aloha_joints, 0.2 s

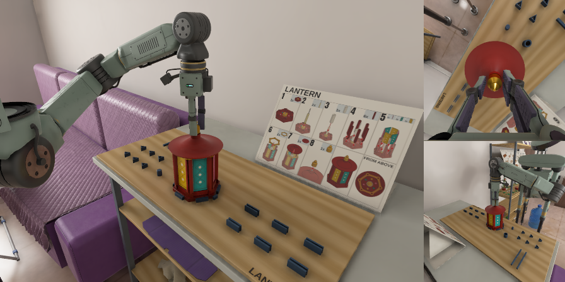R joints -36 106 63 108 65 109 158, 607 -152 218, 0 0 -100, 85 52 0, 34. Torso joints 580. Base. Camera 147 -607 480, 69 59 -43, 65 -76 0
[-0.623, 1.844, 1.098, 1.893, 1.137, 1.904, 2.751, 0.28, 0.580, 0.000, 0.000, 0.000]

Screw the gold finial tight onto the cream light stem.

[-0.664, 1.922, 1.149, 1.893, 1.087, 1.825, 2.334, 0.28, 0.580, 0.000, 0.000, 0.000]
